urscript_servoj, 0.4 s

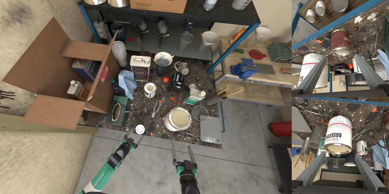R joints -1 -46 141 -1 -45 1, 229 -199 274, 76 0 -65, 0 100 0, 80. L joints -26 -25 94 1 -21 -1, 256 72 109, 66 -33 -68, 45 89 0, 80. Torso joints 583. Base. Head 10 69. Camera 255 10 893, 36 6 -93, 17 -98 0
servoj([-0.0102, -0.7993, 2.4613, -0.0125, -0.7927, 0.0143]) # right
rq_move(0) # right
servoj([-0.4571, -0.4408, 1.6394, 0.0190, -0.3730, -0.0205]) # left
rq_move(0) # left
set_torso([0.583])
set_base([0.000, 0.000, 0.0000])
set_head([0.1743, 1.1999])

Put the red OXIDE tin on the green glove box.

servoj([-0.0111, -0.7995, 2.4613, -0.0149, -0.7921, 0.0165]) # right
servoj([-0.4360, -0.2930, 1.3160, 0.0454, -0.1968, -0.0528]) # left
set_base([0.000, 0.000, -0.0004])
